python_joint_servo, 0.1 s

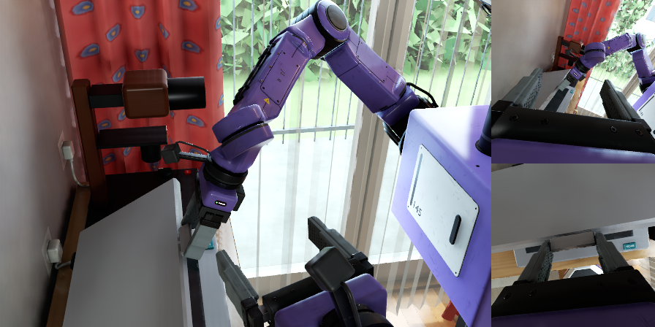R joints 137 13 56 92 93 75 46, 556 -20 218, 41 0 -91, 0 -100 0, 70. L joints 154 81 47 100 16 -71 138, 483 262 425, 27 -96 -7, -96 -27 9, 94. Torso joints 779. Camera 573 640 770, -14 -84 -53, -99 16 1
right.servo_j([2.384, 0.227, 0.984, 1.603, 1.616, 1.302, 0.795])
right.gripper.move(0.070)
left.servo_j([2.682, 1.418, 0.820, 1.750, 0.273, -1.237, 2.413])
left.gripper.move(0.094)
torso.move(0.779)

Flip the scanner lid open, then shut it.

right.servo_j([2.386, 0.214, 0.988, 1.559, 1.623, 1.321, 0.761])
right.gripper.move(0.060)
left.servo_j([2.681, 1.418, 0.820, 1.749, 0.274, -1.239, 2.412])
